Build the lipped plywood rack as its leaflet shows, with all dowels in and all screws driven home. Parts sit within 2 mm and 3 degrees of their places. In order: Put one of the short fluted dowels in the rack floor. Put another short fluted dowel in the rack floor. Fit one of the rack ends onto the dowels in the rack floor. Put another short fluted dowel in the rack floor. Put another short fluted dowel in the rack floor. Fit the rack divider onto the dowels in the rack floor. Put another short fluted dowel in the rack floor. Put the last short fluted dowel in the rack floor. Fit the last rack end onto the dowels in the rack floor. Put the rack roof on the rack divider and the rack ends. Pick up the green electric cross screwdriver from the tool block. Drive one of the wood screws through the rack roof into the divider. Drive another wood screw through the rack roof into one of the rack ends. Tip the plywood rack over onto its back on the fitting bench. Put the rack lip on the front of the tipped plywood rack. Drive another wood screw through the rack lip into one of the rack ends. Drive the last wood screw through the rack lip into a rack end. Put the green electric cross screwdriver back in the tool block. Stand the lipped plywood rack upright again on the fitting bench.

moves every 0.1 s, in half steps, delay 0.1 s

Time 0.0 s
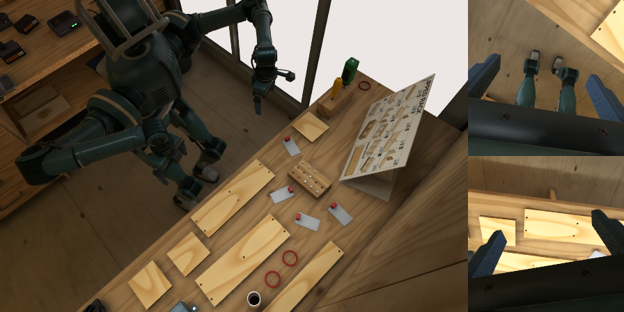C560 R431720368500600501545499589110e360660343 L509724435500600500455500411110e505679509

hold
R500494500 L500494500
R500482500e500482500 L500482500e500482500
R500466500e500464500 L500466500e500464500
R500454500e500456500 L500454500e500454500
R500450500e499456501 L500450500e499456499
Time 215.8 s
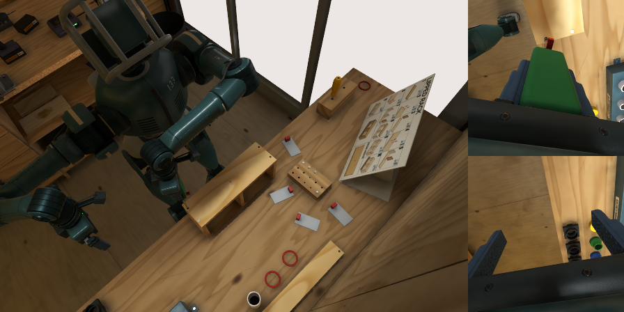C560 R385699311500600500569500428110e319679321 L438709342498600499523499403042e491650397

hold
L501520501
L501520501
hold
L503520500
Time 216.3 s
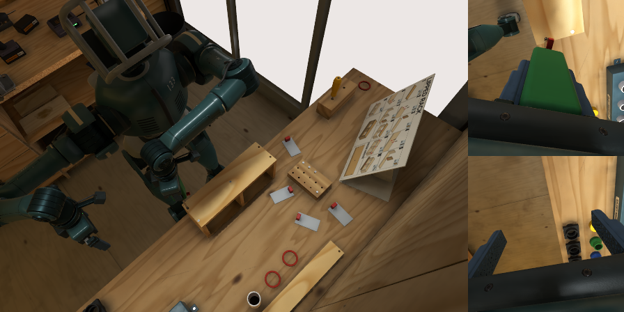C560 R385699311500600500569500428110e319679321 L438709342498600499523499403042e491650396

hold
hold
L500520500
L500520500
L501524501
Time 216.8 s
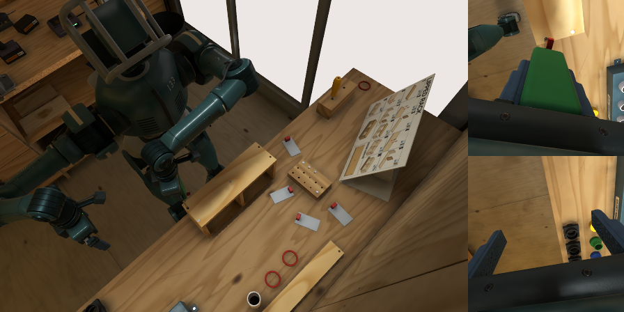C560 R385699311500600500569500428110e319679321 L438710342498600499523500403042e491650396

L503526500
L503528500
hold
L501528499
L500528500
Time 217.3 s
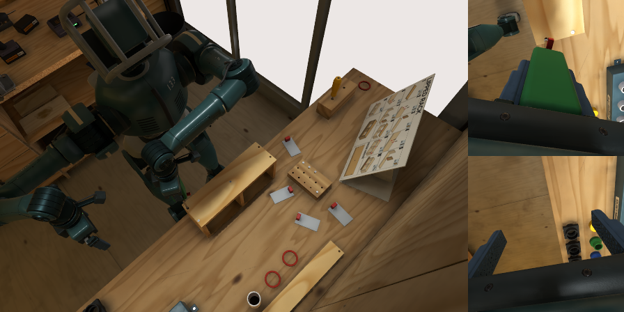C560 R385699311500600500569500428110e319679321 L438710342498600499523499403042e491650396

L501528501
L503528500
L503528500
hold
L500530500
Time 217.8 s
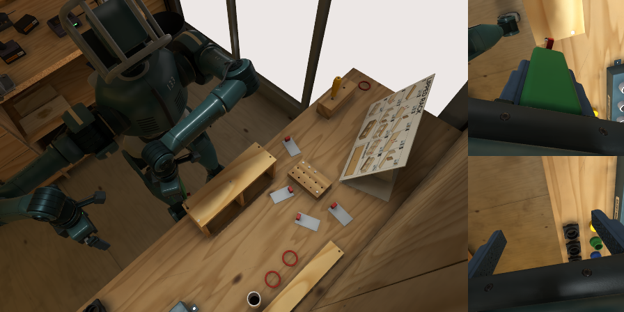C560 R385699311500600500569500428110e319679321 L438711342498600499524499403042e491651396

hold
hold
L503528500
hold
L503528500
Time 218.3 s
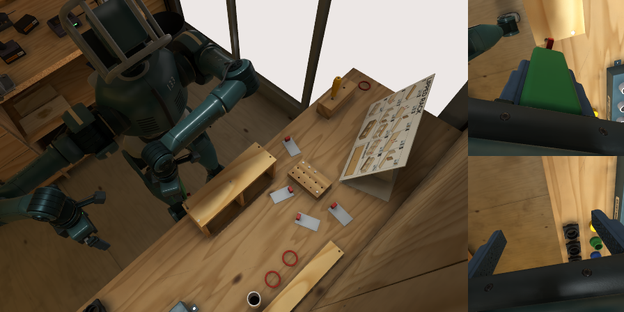C560 R385699311500600500569500428110e319679321 L438711342498600499524499403042e491651396

hold
L500528500
L500530500
hold
L503528500
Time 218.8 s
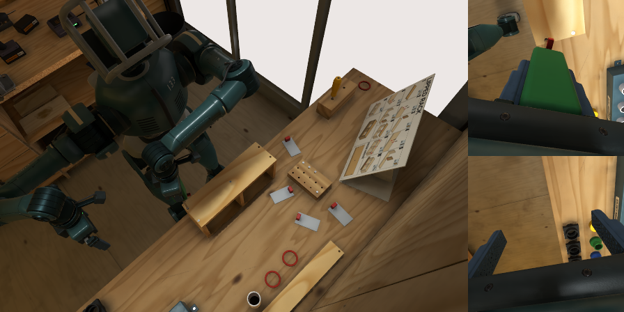C560 R385699311500600500569500428110e319679321 L438711342498600499524499403042e491651396

L503528500
hold
L500528500
L500530500
hold
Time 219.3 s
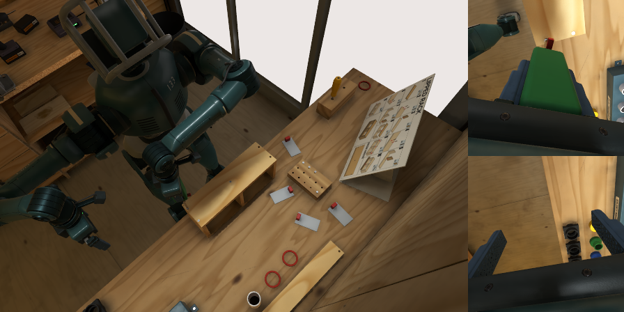C560 R385699311500600500569500428110e319679321 L438712342498600499524500403042e491651396

L503528500
L503528500
hold
L501530501
hold
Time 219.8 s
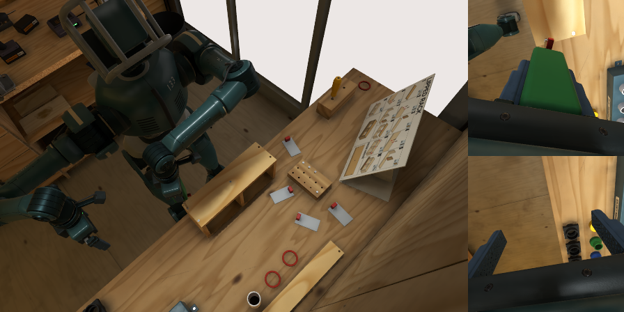C560 R385699311500600500569500428110e319679321 L438712342498600499524500403042e491651396

hold
hold
L501514499
L500498500
L500482500
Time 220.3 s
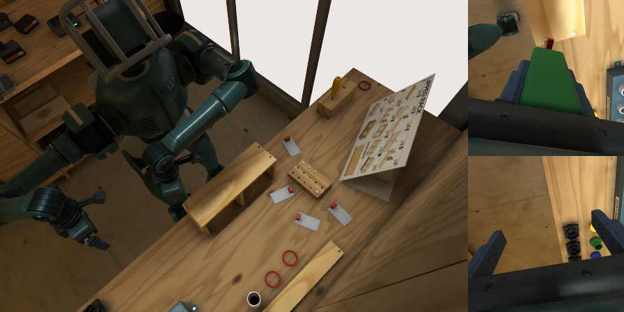C560 R385699311500600500569500428110e319679321 L438712342498600499524500403042e491651396

L501468501
L500462503
L499468501
L499482499
hold
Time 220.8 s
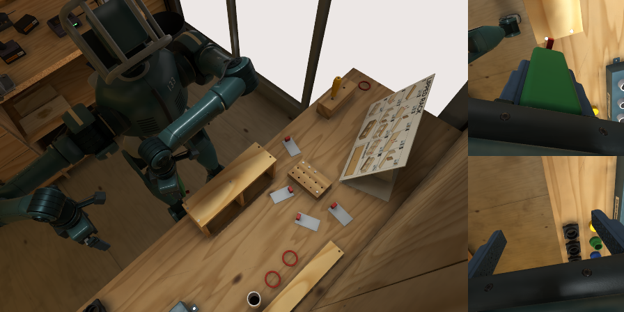C560 R386699311500600500569500428110e319679321 L438705342499600500522500402042e490649397

hold
hold
hold
L521498506500494500500
L547500511500488500500
L577500520500482500500
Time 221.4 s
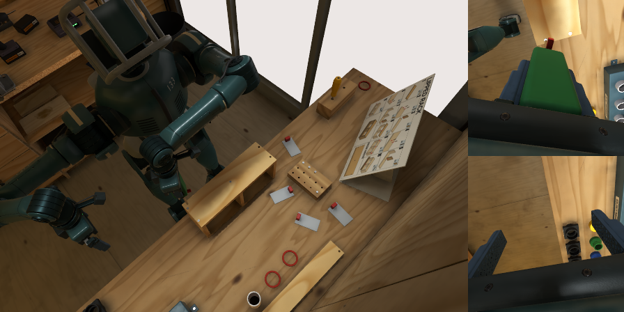C560 R385699311500600500569500428110e319679321 L441705343499600500525500403042e491648398

L599502526500476500500
L613502529500474500500
L620502530503472500500e565502566
L621500531503470500500e559502569
L621500531500470500500e553506569
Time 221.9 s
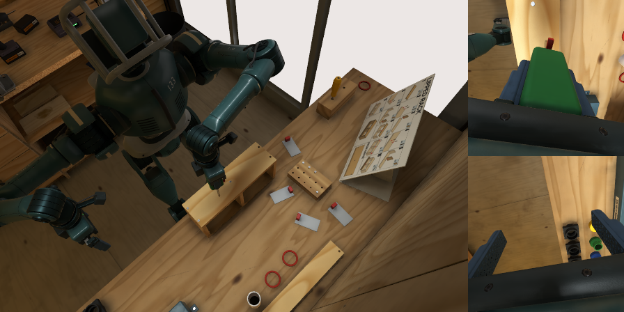C560 R386699311500600500569500428110e319679321 L469706350499600500547501412042e508649412

L621504534499472499500e548512569
L619506537501472499500e542514566
L615514544501470499500e539516569
L609526553500468500500e538520574
L600538563500470500500e534526578
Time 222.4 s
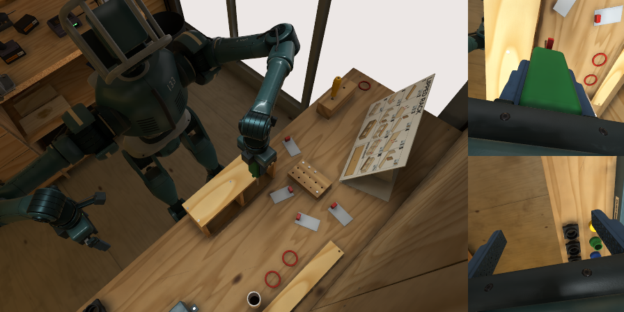C560 R386699311500600500569500428110e319679321 L501709360499600500570500428042e521652431

L593544570501470499500e530528580
L588548573501470499500e524530580
L585550573500472500500e520534579
L585552576500472500500e514534576
L583550575500470500500e508530570
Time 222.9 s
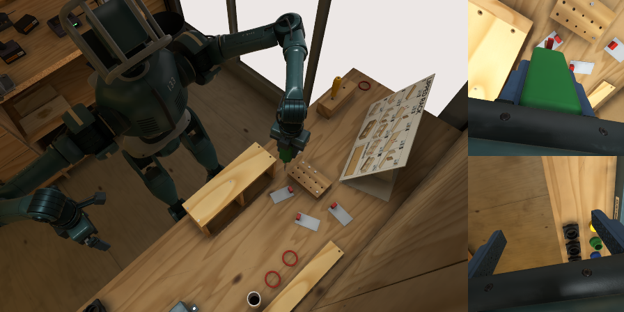C560 R386699311500600500569500428110e319679321 L526722380499600500587500450042e529661452

L577548569501472499500e504528561
L569540561501476499500e502528548
L551528545500484500500e500518535
L534518529500490500500
L517508514
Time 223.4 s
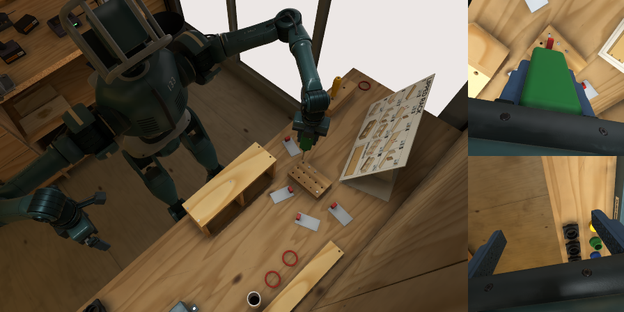C560 R386699311500600500569500428110e319679321 L544733395499600500595501469042e530668468

L504500504501498499500
hold
L499498499500500500500
L499498499
L497496494
L497494492
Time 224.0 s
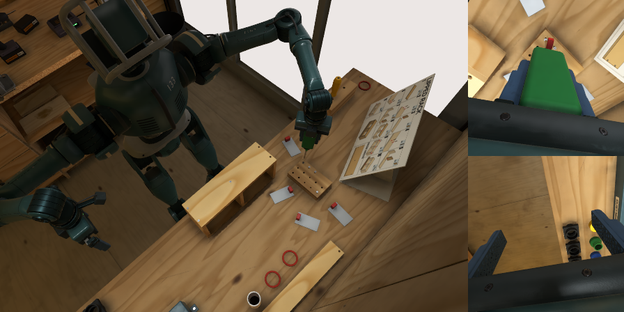C560 R386699311500600500569500428110e319678321 L545734396500600500596501471042e530669469

hold
hold
hold
L499508499
L499520499
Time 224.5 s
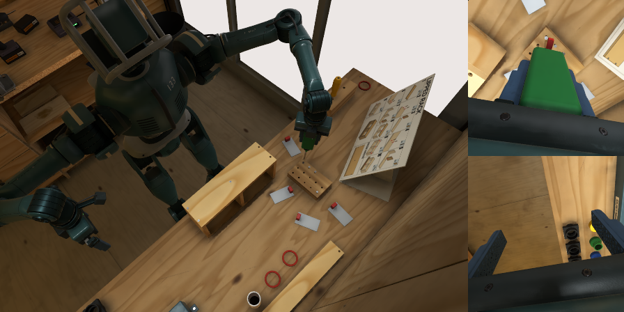C560 R386699311500600500569500428110e319678321 L545734395500600500596501471042e530669468

L500524500
L501518499
L500508500
hold
hold
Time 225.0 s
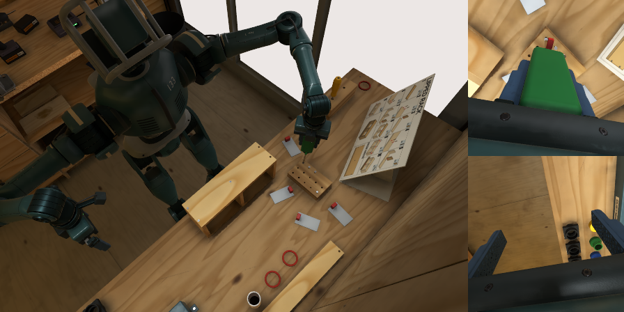C560 R386699311500600500569500428110e319678321 L545739395500600500596501471042e531670467

L500498500
hold
L500502500
L500506500
L500510500
L500510500
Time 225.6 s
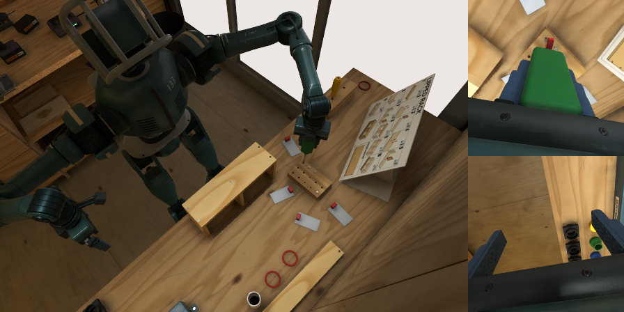C560 R386699311500600500569500428110e319678321 L545740395499600500596501471042e531671467

hold
L500510500
hold
hold
hold
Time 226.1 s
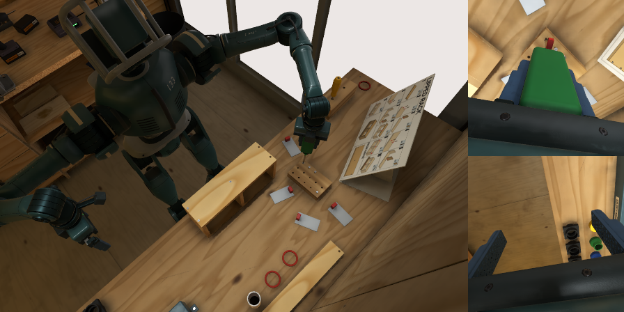C560 R385700311500600500569500428110e319678321 L545740395500600501596500471042e531671467

L500504500
L500492500
L500476500
L500462500
L499458501
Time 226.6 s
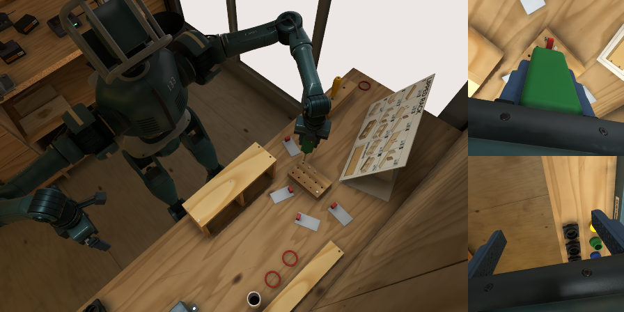C560 R386700311500600500569500428110e319679321 L545737395499600500596501471042e531670467

L500462500
L500470500
L500482500
hold
hold
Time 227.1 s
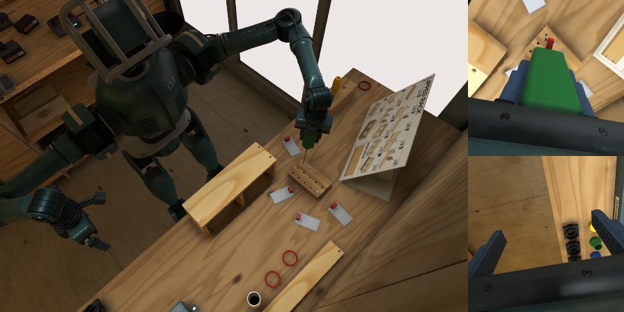C560 R386699311500600500569500428110e319678321 L545730395500600500596500471042e530668468

hold
L489478498500506500500
L474456495500516500500
L459428492500524500500e493470499
L444412489500532500500e490460496
L429404486500538500500
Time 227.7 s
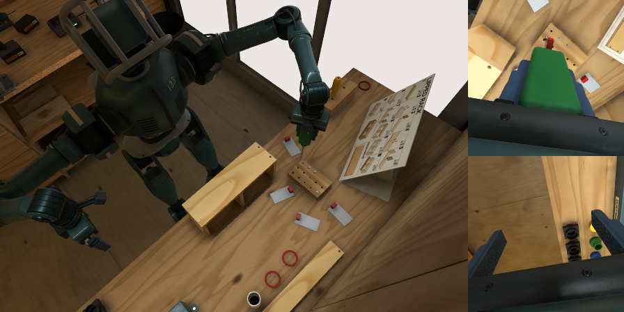C560 R386700311500600500569500428110e319679321 L540722394500600500592500461042e529665468

L419410484500540500500
L414432483500538500500
L417456483500534500500
L433476487501524501500
L454486490500516503500
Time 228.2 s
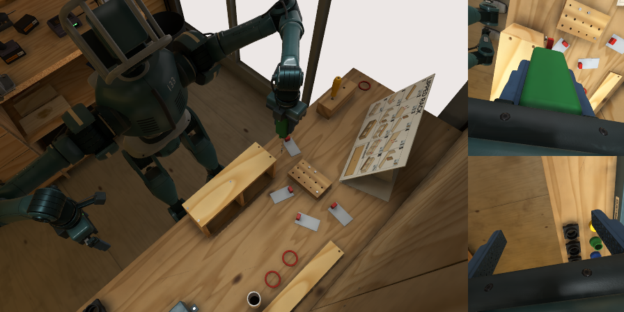C560 R386699311500600500569500428110e319679321 L519702390500600500573500432042e527656464

L477494495
L493498499500502500500
hold
hold
L494508497
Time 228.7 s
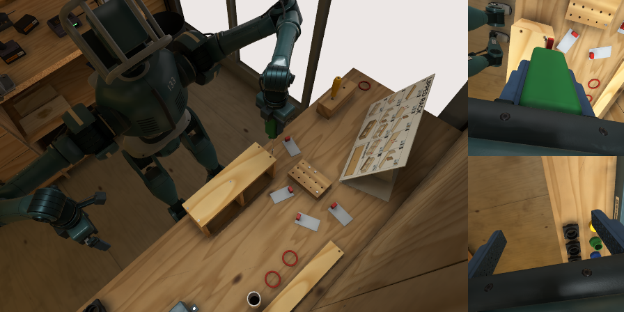C560 R386699311500600500569500428110e319679321 L513700389499600500568501427042e527655462

L490516496e500498497
L491514497e499496499
hold
hold
hold
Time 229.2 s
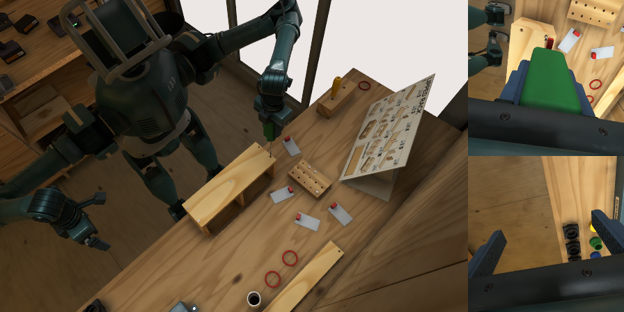C560 R386700311500600500569500428110e319679321 L512703388499600500568501427042e527654461

L499502499
L499506499
L500510500
L500512500
L500514500
L500514500
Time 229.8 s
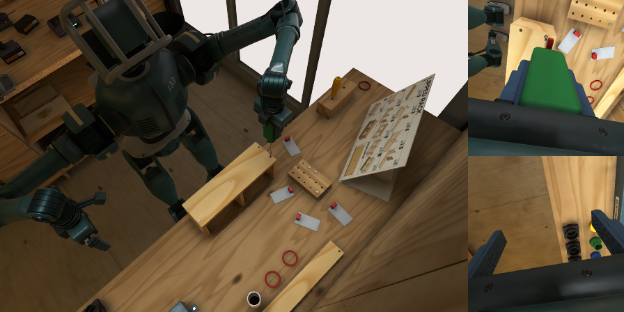C560 R386699311500600500569500428110e319679321 L512705388499600500568501427042e527655461

L500508500
hold
hold
hold
L500504500
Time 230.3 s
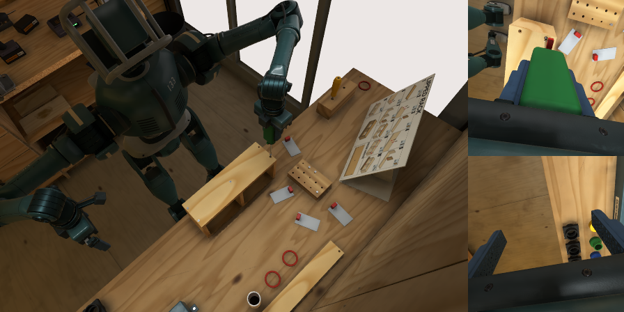C560 R386699311500600500569500428110e319679321 L512707388499600500568501427042e527656461

L500510500
L499512501
L500512500
L500514500
hold
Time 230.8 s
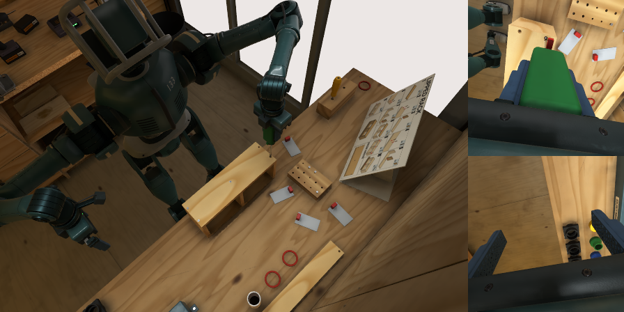C560 R385699311500600500569500428110e319679321 L511708388500600500568500427042e528657461

hold
hold
hold
hold
hold
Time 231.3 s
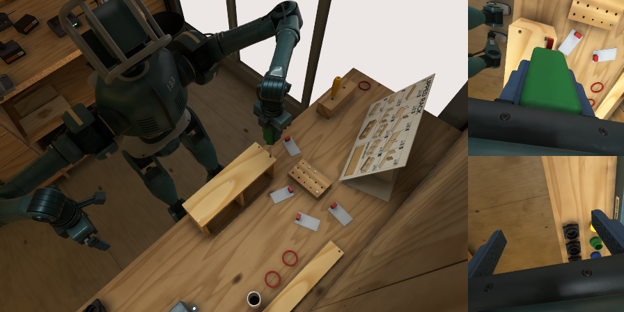C560 R385700311500600500569500428110e319679321 L511709388500600500568500427042e528657461

hold
hold
L500512500
hold
hold
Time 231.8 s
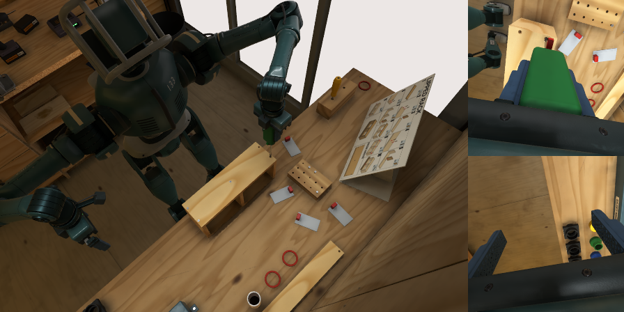C560 R385699311500600500569500428110e319679321 L511709388500600500568500427042e528657461

L501512499
hold
L501514499
L500518500
L500520500
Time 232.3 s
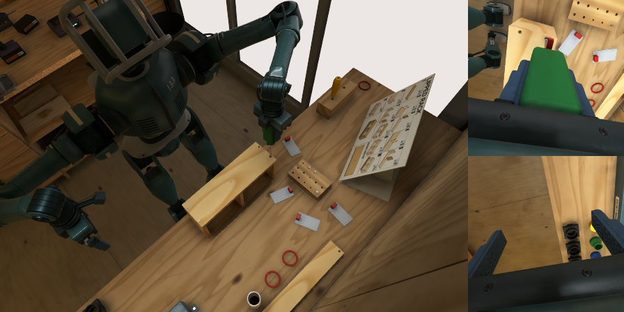C560 R385699311500600500569500428110e319679321 L511709388500600501569501427042e528657461

L501520499
hold
L501522499
hold
hold
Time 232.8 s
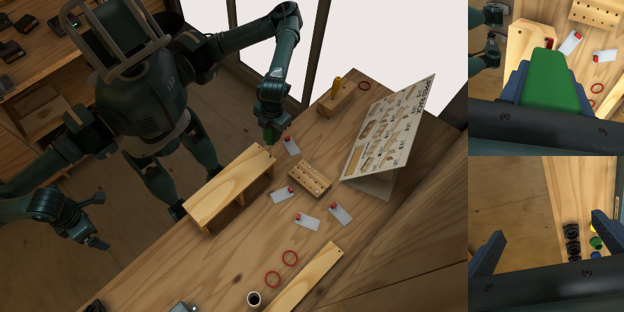C560 R385699311500600500569500428110e319679321 L511709388500600501569500427042e528657461

hold
L503520500
hold
L501520499
hold
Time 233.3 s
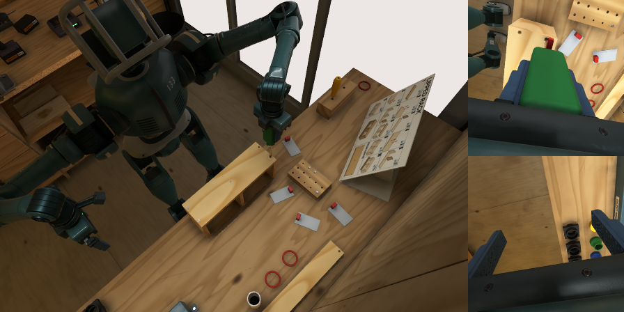C560 R385699311500600500569500428110e319679321 L511710388500600500569501427042e528657461

hold
hold
hold
L501520499
L501524499
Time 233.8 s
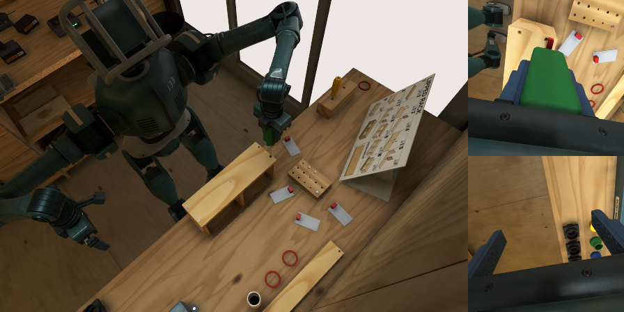C560 R385699311500600500569500428110e319679321 L511710388500600501569501427042e528657461

L501526499
L501528499
hold
L503528500
L503528500
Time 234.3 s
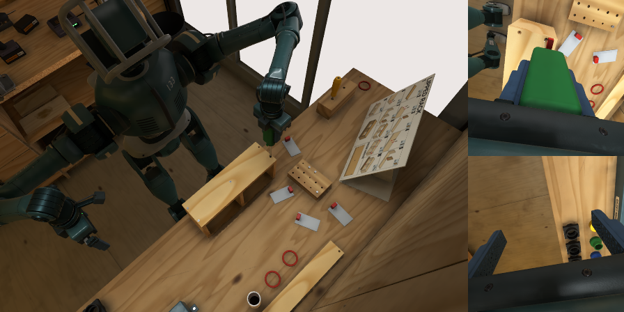C560 R385699311500600500569500428110e319679321 L511710388500600501569500428042e528657461

L501528499
L501528499
L501530499
hold
hold
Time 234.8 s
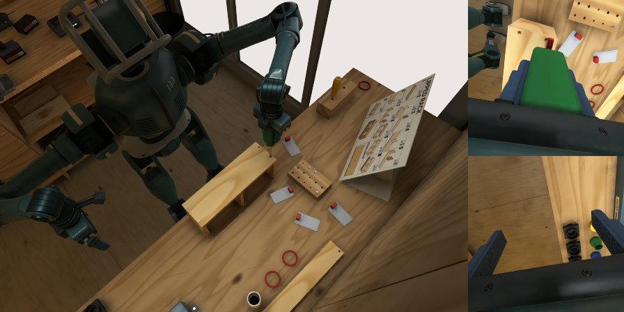C560 R385699311500600500569500428110e319679321 L511711388500600501569500428042e528658461

hold
hold
L503528500
L503528500
L501528499
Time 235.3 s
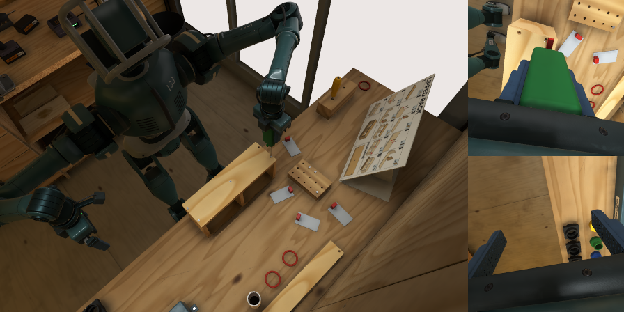C560 R385699311500600500569500428110e319679321 L511711388500600501569500428042e528658461

L501530499
hold
hold
hold
hold
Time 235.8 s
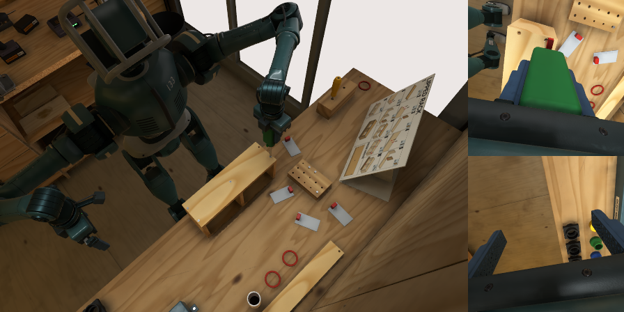C560 R385699311500600500569500428110e319679321 L511712388500600501569500428042e528658461

L501530499
hold
hold
hold
L503530500
